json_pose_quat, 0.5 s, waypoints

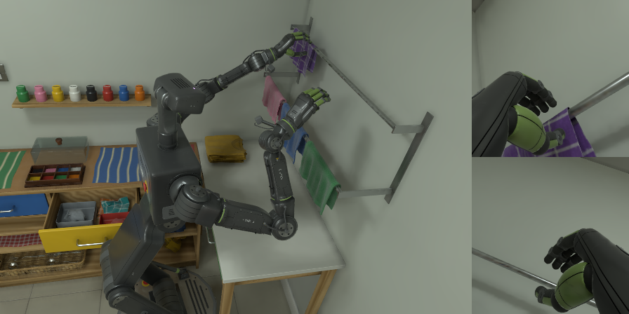R 500 -139 860, 97 23 -9, 9 2 100, 35, tips 15 22 124, 21 72 125, 4 72 125, -12 72 122, -28 75 110. L 693 255 888, 98 -16 -15, -15 2 -99, 33, tips 15 -23 124, 21 -71 125, 4 -71 125, -12 -72 122, -27 -74 109. Base. Camera -199 -962 1383, 36 71 -60, 92 -39 10
{"right": {"position": [0.500, -0.139, 0.860], "rotation": [0.417, 0.458, 0.579, 0.529], "gripper": 0.035, "thumb": [0.015, 0.022, 0.124], "index": [0.021, 0.072, 0.125], "middle": [0.004, 0.072, 0.125], "ring": [-0.012, 0.072, 0.122], "little": [-0.028, 0.075, 0.110]}, "left": {"position": [0.693, 0.255, 0.888], "rotation": [0.423, -0.492, 0.577, -0.497], "gripper": 0.033, "thumb": [0.015, -0.023, 0.124], "index": [0.021, -0.071, 0.125], "middle": [0.004, -0.071, 0.125], "ring": [-0.012, -0.072, 0.122], "little": [-0.027, -0.074, 0.109]}, "base": [0.000, 0.000, 0.000]}

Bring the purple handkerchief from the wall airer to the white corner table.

{"right": {"gripper": 0.036, "middle": [0.004, 0.071, 0.125], "little": [-0.028, 0.074, 0.109]}, "left": {"position": [0.717, 0.250, 0.885], "rotation": [0.426, -0.489, 0.575, -0.498], "gripper": 0.032, "thumb": [0.015, -0.024, 0.124], "index": [0.021, -0.071, 0.126], "middle": [0.004, -0.070, 0.125], "ring": [-0.012, -0.071, 0.122], "little": [-0.027, -0.073, 0.109]}}
